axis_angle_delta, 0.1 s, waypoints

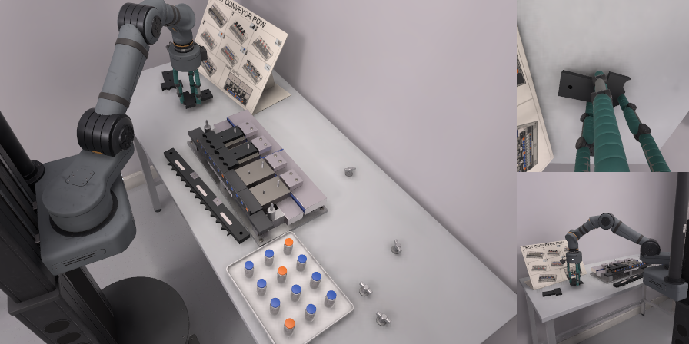R 453 478 851, 0 0 -100, -47 -88 0, 52. Base. Camera 209 -660 1746, 27 60 -75, 92 -40 1

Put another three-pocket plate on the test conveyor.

position: 0.0 -1.1 2.7; rotation: 0.42 0.86 0.28 0.4; gripper: 4.3
base: 0.0 0.0 0.0
